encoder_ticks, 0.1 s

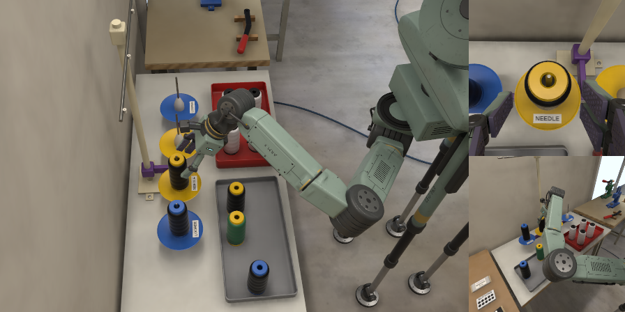R joints -56 105 69 104 92 84 -46, 802 0 202, 52 -5 -85, -10 -99 0, 72. Torso joints 537. Camera 831 742 1249, -12 -57 -81, -98 18 2
1407,3241,2830,3233,3099,3006,1529,72,537

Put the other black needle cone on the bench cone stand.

1343,3233,2787,3320,3078,3034,1496,72,537
